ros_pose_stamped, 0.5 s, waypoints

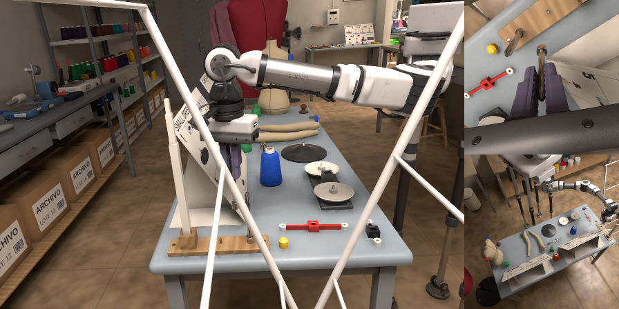R 852 142 169, 0 0 -100, 78 -62 0, 9. Base. Camera 998 752 467, -22 -90 -38, -96 27 -8
pose: {position: {x: 0.8516, y: 0.1416, z: 0.1688}, orientation: {x: -0.901, y: -0.434, z: -0.003, w: 0.001}}
gripper: {position: 0.0093}
base: {forward: 0.0000, left: 0.0000, turn_left: 0.000}

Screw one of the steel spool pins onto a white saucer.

pose: {position: {x: 0.6976, y: 0.1112, z: 0.1916}, orientation: {x: -0.744, y: -0.669, z: 0.001, w: 0.000}}
gripper: {position: 0.0000}
base: {forward: -0.0002, left: -0.0001, turn_left: 0.000}
